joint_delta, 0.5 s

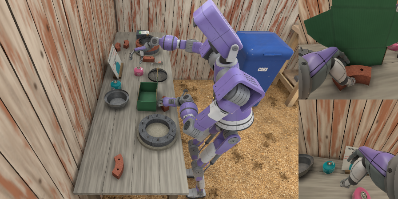R joints 41 67 -21 64 94 -40 -6, 541 -545 214, 31 29 -91, 93 -30 22, 69, tips 14 5 125, 21 89 126, 3 89 126, -13 89 122. L joints 44 2 -97 90 149 70 -55, 316 -221 42, 26 -56 -79, -97 -12 -23, 52, tips 15 -13 124, 21 -81 125, 4 -81 125, -12 -81 122. Torso joints 512. Base. Camera 432 927 1109, 0 -74 -67, -100 0 1

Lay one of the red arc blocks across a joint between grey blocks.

R500500500500500500500499t500500500i500500500m500500500r500500500 L470494517457467462507492t500500500i500509500m500510500r500509500 B500500500
